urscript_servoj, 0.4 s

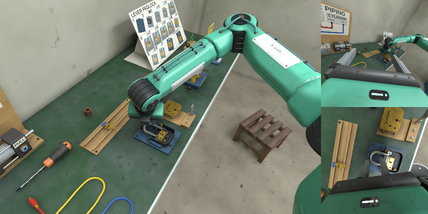R joints 98 61 -112 112 73 -91 -45, 528 -407 78, 1 -38 -93, -99 -12 3, 30. L joints 26 16 -7 133 -109 70 -6, 506 69 316, 42 -90 -7, -89 -43 15, 110. Torso joints 592. Base. Camera 410 115 675, 10 -71 -70, -98 -21 7
servoj([1.7069, 1.0634, -1.9579, 1.9532, 1.2776, -1.5905, -0.7830]) # right
rq_move(185) # right
servoj([0.4478, 0.2780, -0.1267, 2.3177, -1.9035, 1.2141, -0.1031]) # left
rq_move(0) # left
set_torso([0.592])
set_base([0.000, 0.000, 0.0000])

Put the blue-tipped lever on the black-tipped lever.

servoj([1.7092, 1.0336, -1.9527, 1.8277, 1.2026, -1.3252, -1.4073]) # right
rq_move(178) # right
servoj([0.4462, 0.2780, -0.1269, 2.3182, -1.9035, 1.2135, -0.1043]) # left
set_base([0.000, 0.000, 0.0002])
